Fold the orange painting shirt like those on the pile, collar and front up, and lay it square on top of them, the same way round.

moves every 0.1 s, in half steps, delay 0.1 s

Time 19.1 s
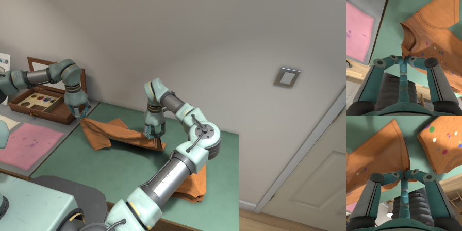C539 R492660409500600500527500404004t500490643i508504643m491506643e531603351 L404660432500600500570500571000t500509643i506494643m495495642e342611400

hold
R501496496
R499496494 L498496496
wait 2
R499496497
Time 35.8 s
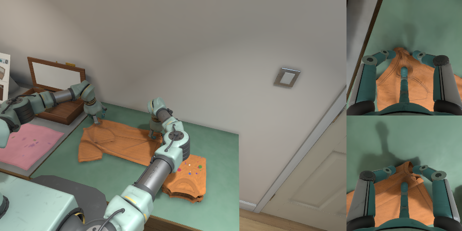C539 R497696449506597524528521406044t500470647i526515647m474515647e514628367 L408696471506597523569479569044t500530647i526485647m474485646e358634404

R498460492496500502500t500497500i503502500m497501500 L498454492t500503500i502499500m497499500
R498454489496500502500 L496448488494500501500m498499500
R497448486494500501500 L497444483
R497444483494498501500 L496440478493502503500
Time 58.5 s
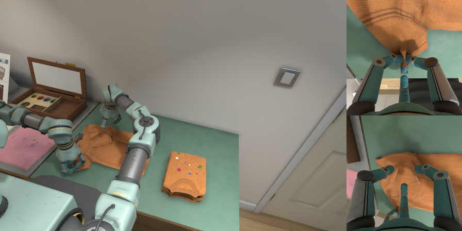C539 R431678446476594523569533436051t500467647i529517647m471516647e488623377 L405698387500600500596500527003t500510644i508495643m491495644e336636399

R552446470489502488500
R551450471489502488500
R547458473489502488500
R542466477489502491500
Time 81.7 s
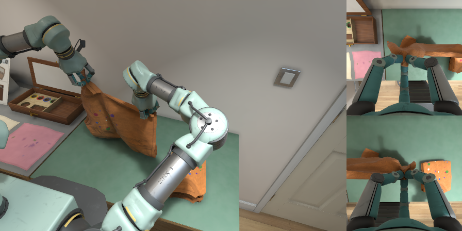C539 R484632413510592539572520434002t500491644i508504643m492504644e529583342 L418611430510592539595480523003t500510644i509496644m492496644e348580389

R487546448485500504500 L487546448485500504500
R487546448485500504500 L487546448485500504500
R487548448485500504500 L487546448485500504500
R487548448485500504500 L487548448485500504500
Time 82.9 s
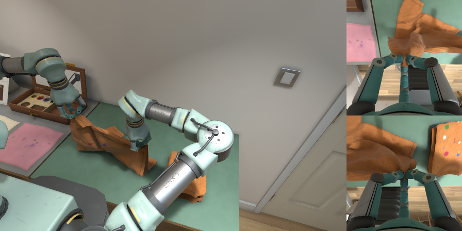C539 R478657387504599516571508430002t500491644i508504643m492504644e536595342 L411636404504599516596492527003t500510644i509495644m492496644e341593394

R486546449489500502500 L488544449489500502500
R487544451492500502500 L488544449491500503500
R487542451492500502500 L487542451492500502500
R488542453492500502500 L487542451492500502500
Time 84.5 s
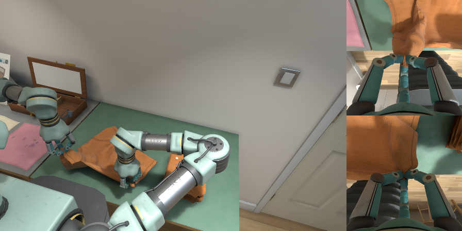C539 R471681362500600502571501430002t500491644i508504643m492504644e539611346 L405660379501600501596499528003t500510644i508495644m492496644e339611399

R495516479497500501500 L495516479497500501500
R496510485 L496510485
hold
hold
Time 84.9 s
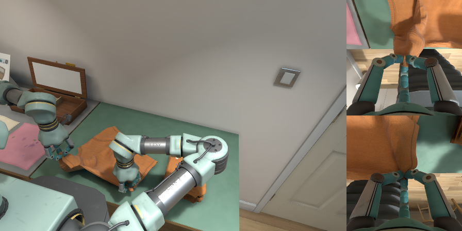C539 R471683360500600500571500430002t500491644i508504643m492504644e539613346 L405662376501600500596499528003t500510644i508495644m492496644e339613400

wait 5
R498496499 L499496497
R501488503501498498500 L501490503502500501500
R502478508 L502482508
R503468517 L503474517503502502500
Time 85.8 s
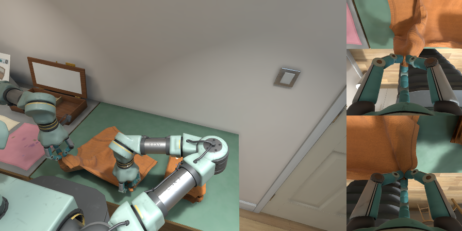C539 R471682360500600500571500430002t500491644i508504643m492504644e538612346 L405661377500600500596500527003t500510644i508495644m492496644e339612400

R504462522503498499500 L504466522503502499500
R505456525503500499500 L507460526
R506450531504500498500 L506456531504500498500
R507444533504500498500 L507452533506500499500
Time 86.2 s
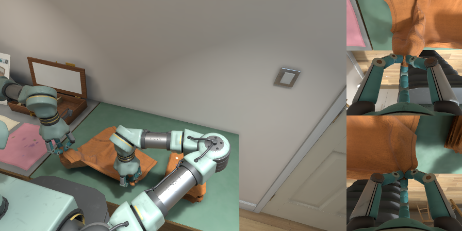C539 R472676364500600502572501430002t500491644i508504643m492504644e538608345 L406656381500600501596499527003t500510644i508495644m492496644e339608399

R508440539506500499500 L506450538506500499500
R508438542506500499500 L507446541506500499500
R510436546506500499500 L510444543506500499500
R511434548506500499500 L510442546508500498500
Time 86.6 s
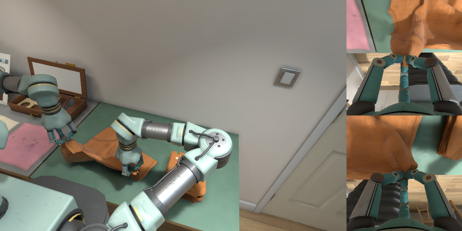C539 R473667371501600504572502430002t500491644i508504643m492504644e538602344 L407648388501600504596498527003t500510644i508495644m492496644e339602397

R510432553507500497500 L509440547508500498500
R511432555508500498500 L510440550508500498500
R511432558508500498500 L510438553508500498500
R512432561508500498500 L509438554508500498500
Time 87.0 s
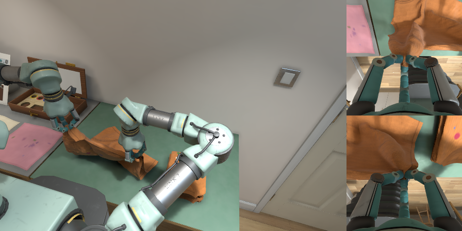C539 R475656380502600508572504430002t500491644i508504643m492504644e536596343 L409639396502600508596496527003t500510644i508495644m492496644e339595395

R513430564508500498500 L511438555508500498500
R514432565509500497500 L510438557508500498500
R513432567509500497500 L510438557509500497500
R512436568509500497500 L509438559509500497500
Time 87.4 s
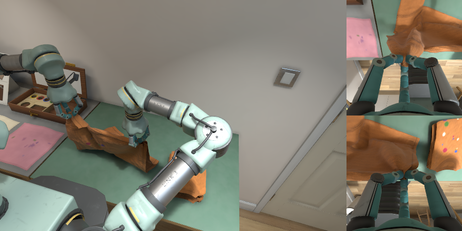C539 R477646391503599512572506431002t500491644i508504643m492504644e533590343 L411629405503599512596494526003t500510644i508495644m492496644e341588392

R513438571509500497500 L510440557511500498500
R513440571509500497500 L510444557511500498500
R514444569509500497500 L511446555
R513448567508500498500 L512450554508500498500
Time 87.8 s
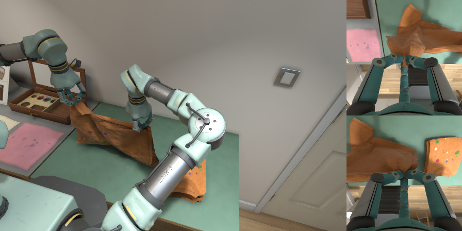C539 R479637403505598517572508431002t500491644i508504643m492504644e528585344 L412621415504598517596491526003t500510644i508495644m492496644e344583390

R513454567508500498500 L510452553508500498500
R514458565508500498500 L510456550508500498500
R514464562508500498500 L509460547508500498500
R513468559508500498500 L507464543507500497500
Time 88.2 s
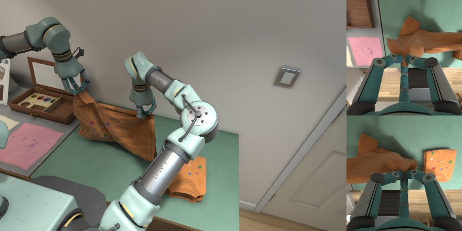C539 R481631412505598520572510431002t500491644i508504643m492504644e524583346 L414614423505598521596490526003t500510644i508495644m492496644e347580389

R513472557 L508468539507500497500
R510474553506500499500 L507470536506500499500
R509478547506500499500 L508474532506500499500
R509482540 L507478526
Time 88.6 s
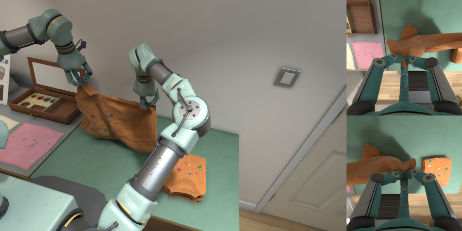C539 R483627422506597523572512432002t500491644i508504643m492504644e519581349 L415610430506597523596488525003t500510644i508495644m492496644e351577388

R509484533504500498500 L504482522506500499500
R505490521
L501492506
L500494500500500500500
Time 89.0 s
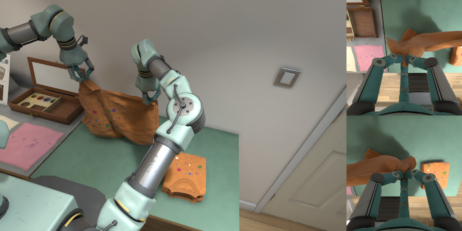C539 R485625427507597525572512432002t500491644i508504643m492504644e515581352 L416607434506596526596487525003t500510644i508495644m492496644e354576388

hold
R499496497
L499498497
hold
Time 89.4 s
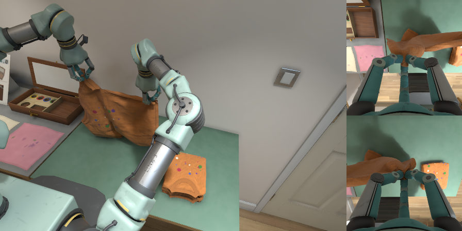C539 R485625428507597525572513432002t500491644i508504643m492504644e515581352 L416607434506597525596487525003t500510644i508495644m492496644e354575388

hold
hold
hold
hold
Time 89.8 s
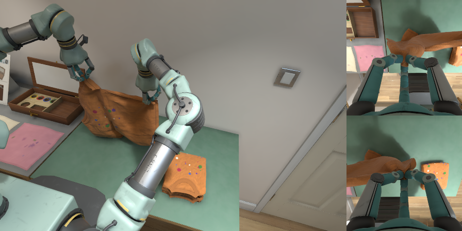C539 R485625428507597525572513432002t500491644i508504643m492504644e515581352 L416607434506597525596487525003t500510644i508495644m492496644e354576388

hold
hold
hold
hold
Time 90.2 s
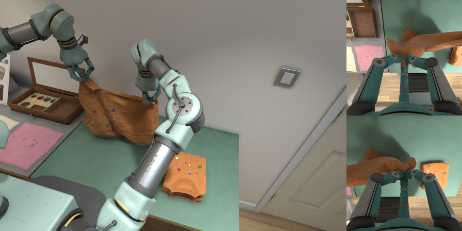C539 R485625428507597525572513432002t500491644i508504643m492504644e515581352 L416607434506597525596487525003t500510644i508495644m492496644e354576388

hold
hold
hold
hold
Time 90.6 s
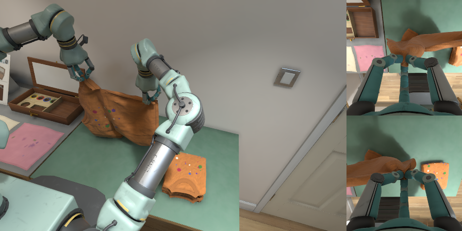C539 R485625428507597525572513432002t500491644i508504643m492504644e515581352 L416607434506597525596487525003t500510644i508495644m492496644e354576388

hold
hold
hold
R499504497 L499502494
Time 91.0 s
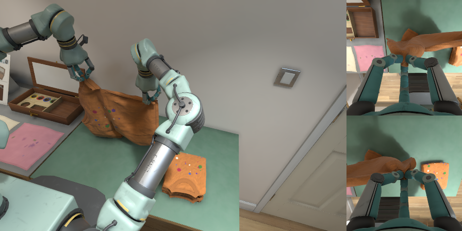C539 R485625428507597525572513432002t500491644i508504643m492504644e515581352 L416607434506597525596487525003t500510644i508495644m492496644e354576388

R499512497499500502500 L498506492
R499520497 L498510489497500501500
R499526494497500501500 L497512486
R499528494497500501500 L496514485e497516512
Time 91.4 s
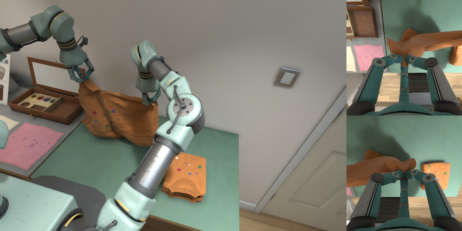C539 R485627427506597524572512432002t500491644i508504643m492504644e516582352 L416609433506597524596488525003t500510644i508495644m492496644e354576388

R498530492497500501500 L495516482497500501500
R498530489497500501500 L495518479496500502500
R497532486496500502500 L494520477494500501500
R497532483494500501500 L493522474
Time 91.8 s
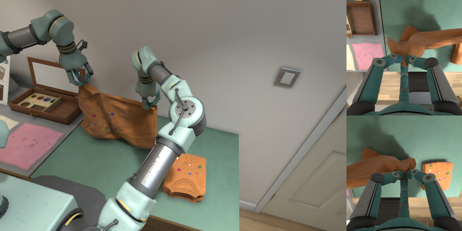C539 R484633426506597523572511432002t500491644i508504643m492504644e518585353 L415612430505597523596489525003t500510644i508495644m492496644e352578389

R496532478 L495524472494500501500
R493530471494500501500 L493524471494500501500
R493530464 L492526468494500501500
R492530458494500501500 L492526466494500501500
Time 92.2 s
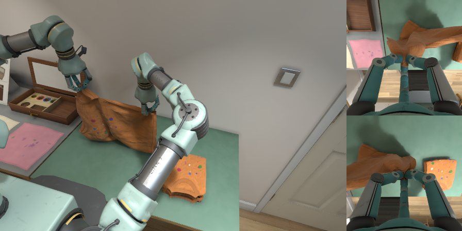C539 R484638423505598520572510431002t500491644i508504643m492504644e520587352 L414616426505598520596490526003t500510644i508495644m492496644e349581390

R491530453494500501500 L492528461494500501500
R490530447494500501500 L492530461494500501500
R491530446494500501500 L491532460494500501500
R489530445493500503500 L492532458494500501500
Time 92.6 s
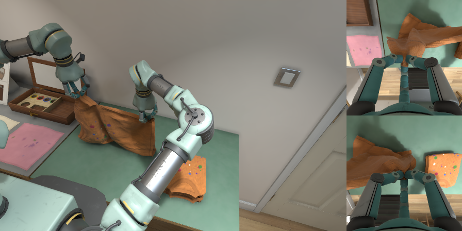C539 R482643415505598517572508431002t500491644i508504643m492504644e524589350 L413621420504598517596492526003t500510644i508495644m492496644e346584391

R490532447493500503500 L492532458494500501500
R490534447493500503500 L492534458493500503500
R490536447493500503500 L492534458493500503500
R490536447493500503500 L492536458493500503500
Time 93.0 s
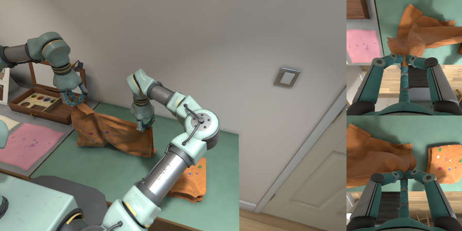C539 R481649407503599514572507431002t500491644i508504643m492504644e528592348 L412627414503599514596493526003t500510644i508495644m492496644e343587392

R490536447492500502500 L490536457492500502500
R490536447 L490536457
R490536447493500500500 L491536456493500500500
R490536447494500501500 L491538456492500502500
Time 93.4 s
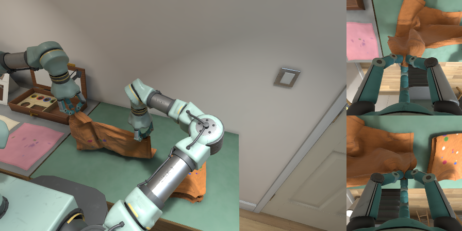C539 R479655399503599510572505431002t500491644i508504643m492504644e531595347 L410633407502599510596495526003t500510644i508495644m492496644e341591394

R491536446493500503500 L491538456
R491536446493500503500 L490538457493500503500
R490536447493500503500 L490536457494500501500
R490536447494500501500 L492536458494500501500
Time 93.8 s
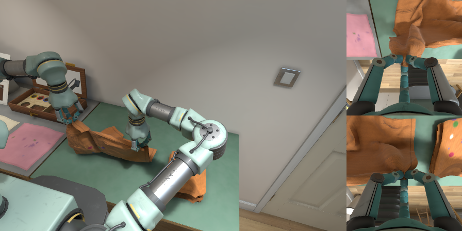C539 R477661390502600507572503430002t500491644i508504643m492504644e534599346 L409640400501600507596497527003t500510644i508495644m492496644e340595395

R490536447494500501500 L492536458
R488536446 L492536458496500502500
R488534449497500501500 L491536460e498534511
R490534450497500501500 L491534460494500501500
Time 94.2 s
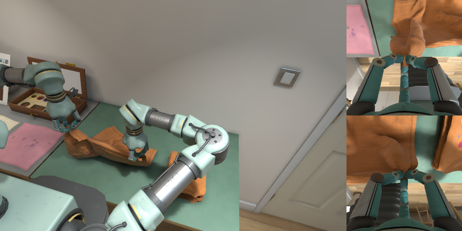C539 R476667382501600504572502430002t500491644i508504643m492504644e536602346 L408646394501600505596498527003t500510644i508495644m492496644e339600396

R490534450 L491534460
R489532452496500502500 L490534462
R488530453 L491532463497500501500
R490530454497500501500 L491532463
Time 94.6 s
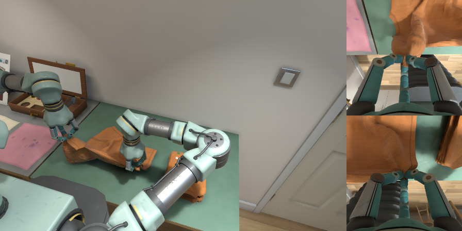C539 R474672376501600503572502430002t500491644i508504643m492504644e537605345 L406651389500600503596499527003t500510644i508495644m492496644e338604397

R491528456497500501500 L492530466497500501500
R493528457 L493528467
R492526458497500501500 L492528468497500501500
R491524463 L494526469
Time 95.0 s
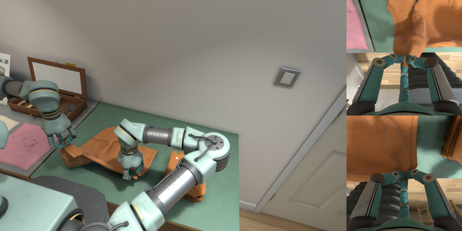C539 R473678368500600502572501430002t500491644i508504643m492504644e539609345 L405656383500600501596500527003t500510644i508495644m492496644e338608398

R491524463 L493524471
R492522466 L493522474
R492520468 L493520474
R493518471497500501500 L494518477
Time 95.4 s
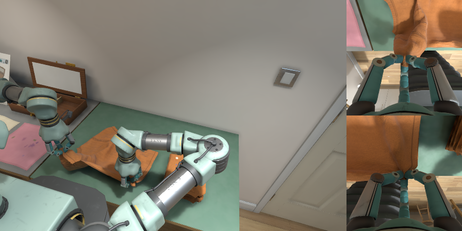C539 R472681363500600501572501430002t500491644i508504643m492504644e539612346 L404660379500600501596500527003t500510644i508495644m492496644e338611399

R493516474 L495516479
R494514477 L495514482
R495512479 L497512483
L496508488
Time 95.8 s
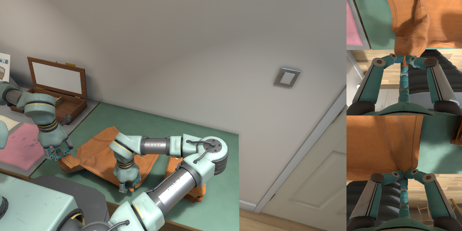C539 R471684360500600500572500430002t500491644i508504643m492504644e539614347 L403663377500600501596500527003t500510644i508495644m492496644e338613399

R498502492
hold
L499498497
hold
R499498497
hold
R501500498 L501500503497500501500
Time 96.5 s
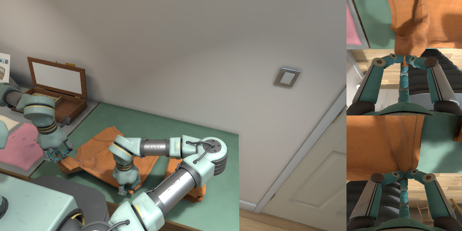C539 R471685358500600500572500430002t500491644i508504643m492504644e539615347 L403664376500600501596500527003t500510644i508495644m492496644e339614400

R501502498494500501500 L503504507494500501500
R502504501492500502500 L504508512491500503500
R502506501489500502500 L507510514489500502500
R502506501489500502500 L508512517488500504500
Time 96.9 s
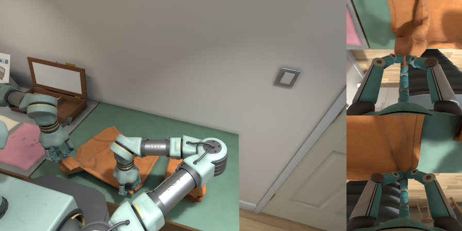C539 R471686358499600497572498430002t500491644i508504643m492504644e539616347 L404665377499600497596502527003t500510644i508495644m492496644e339615400

R502508501488500504500 L508512520488500504500
R503508502488500504500 L509514523486500503500
R502508504485500504500 L511516527486500503500
R504506505485500504500 L512518529486500503500
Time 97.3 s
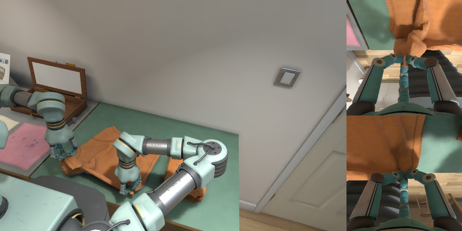C539 R471688359497599489572494431002t500491644i508504643m492504644e539618346 L405668381497599489596506526003t500510644i508495644m492496644e339618400

R503506507485500504500 L512520529485500504500
R503506507485500504500 L510522531485500504500
R504506508483500503500 L512524532485500504500
R504504508483500503500 L513524535485500504500
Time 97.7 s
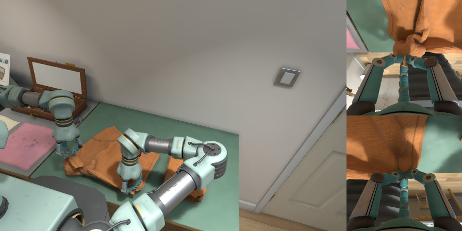C539 R472689360495598480572490431002t500491644i508504643m492504644e539619347 L407671386494598480596511526003t500510644i508495644m492496644e341620401

R506504509483500503500 L513524535485500504500
R505504511485500504500 L513526535486498503500
R505506511485500504500 L511528534486498503500
R505506511486500503500 L511528534486500503500
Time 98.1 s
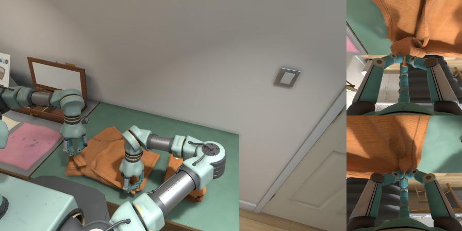C539 R473690362493596472572485433002t500491644i508504643m492504644e539620347 L409676391492596472596515525003t500510644i508495644m492496644e344622402

R505506511486500503500 L511530534486500503500
R505508511488500504500 L512530532488500504500
R505508511488500504500 L512532532488500504500
R505508511489500502500 L512532529489500502500
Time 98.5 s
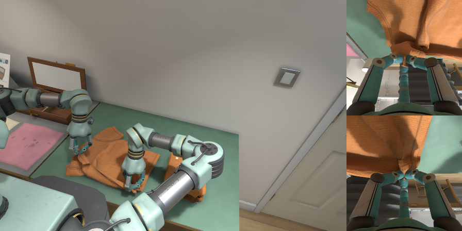C539 R474691363491593465573482434002t500491644i508504643m492504644e538621348 L411680396491593465595518524003t500510644i508495644m492496644e347624403

R505508511489500502500 L512532529489500502500
R505508511492500502500 L510532528492500502500
R505508511492500502500 L509530526492500502500
R505508511492500502500 L508530524
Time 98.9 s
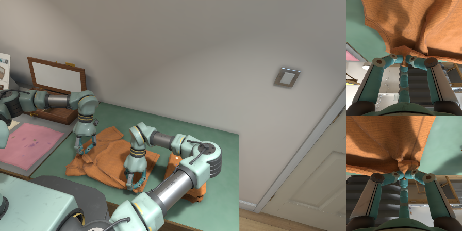C539 R475693365490591459573479435002t500491644i508504643m492504644e537623350 L413686402489591459595521522003t500510644i508495644m492496644e353627404

R503508509 L507528522494500501500
R503508509494500501500 L508526520496500502500
R503508507 L507524519496500502500
R501508506497500501500 L506522516497500501500
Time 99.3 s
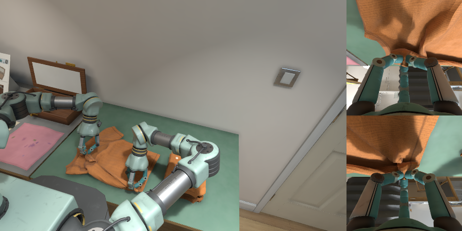C539 R475695367489589456573477436002t500491644i508504643m492504644e536624351 L415691405488589456595523522003t500510644i508495644m492496644e357629404

R502508504497500501500 L504520515497500501500
R502506504 L502518511
R501504503497500501500 L503516509
hold
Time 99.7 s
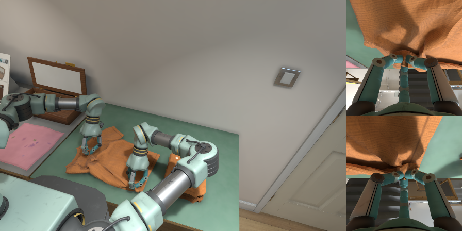C539 R476696368489589455573477436002t500491644i508504643m492504644e535625352 L415694408488589455595524521003t500510644i508495644m492496644e359631404

R500500500 L502504501500500500500
hold
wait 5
R499496497 L496492495
R498494496 L496488492
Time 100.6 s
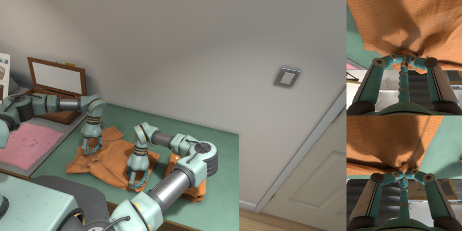C539 R476696368489588454573476436002t500491644i508504643m492504644e535625352 L416695408488589455595524521003t500510644i508495644m492496644e360631404

R498490496 L495482489
R496490495 L494478487
R496488495 L494476484
R497488493 L492474480
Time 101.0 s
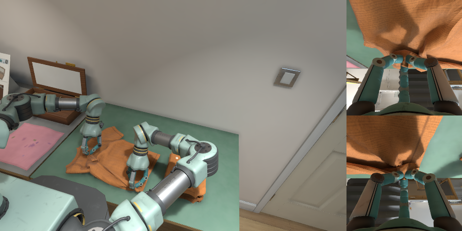C539 R476695368489588454573476436002t500491644i508504643m492504644e535625352 L415693407488589455595524521003t500510644i508495644m492496644e358630404

R497488493 L491472477
R497488493 L490470476
R496486492 L491468474
R496486492 L490468472
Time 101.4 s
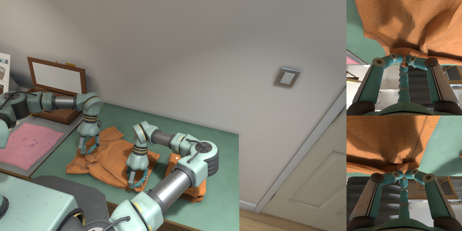C539 R475694367489588454573476436002t500491644i508504643m492504644e535624351 L414689403488589455595524521003t500510644i508495644m492496644e355628404

R495486489 L490468469
R495486489 L489468466
R494484487 L487468462e482498498
R494484487 L486466457
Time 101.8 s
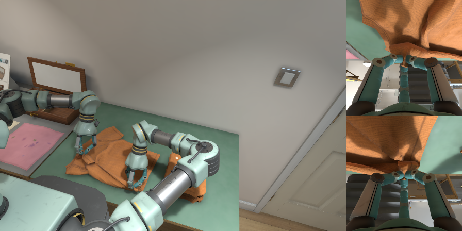C539 R475692366489588454573476436002t500491644i508504643m492504644e536623351 L412684399488589455595523521003t500510644i508495644m492496644e352626404

R494484484 L483466453
R494484484 L481466449
R492486483 L483468450497500501500
R494488484 L485472454
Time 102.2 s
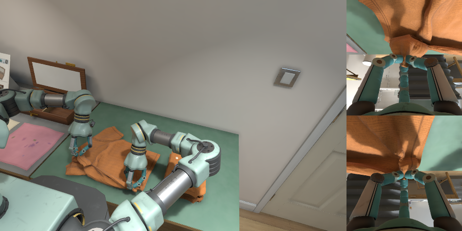C539 R474690364489588454573476436002t500491644i508504643m492504644e536622350 L410679392488589455595523521003t500510644i508495644m492496644e348625403

R494490487 L489480466
L493490478
R499498497497500501500 L498504496497500501500
R502504504 L502518511
